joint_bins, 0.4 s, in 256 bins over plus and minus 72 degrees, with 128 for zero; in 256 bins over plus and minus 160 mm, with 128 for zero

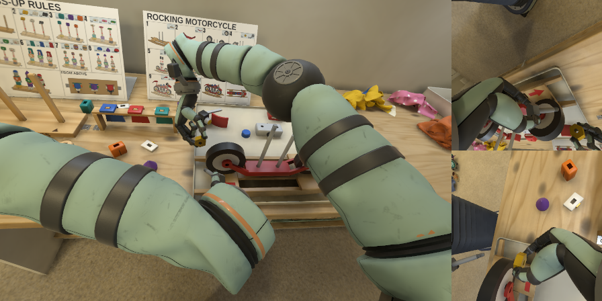R joints 117 34 -113 42 -87 135 118, 559 -152 118, -84 -34 -42, 20 53 -83, 12, tips 13 22 104, 13 56 105, 5 37 53. L joints 117 18 -78 119 83 -99 -15, 417 -147 138, 93 -22 -28, 35 40 85, 9, tips 13 -24 104, 13 -55 105, 6 -38 53. Torso joints 116. Base. Head -25 31. Camera 237 -38 454, 58 -36 -73, -39 -91 13

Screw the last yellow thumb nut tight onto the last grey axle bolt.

127 128 128 127 128 128 128 0 128 128 128 128 128 128 128 128 128 126 123 117 134 110 126 99 0 128 128 128 128 128 128 128 128 128 129 128 128 128 128 128
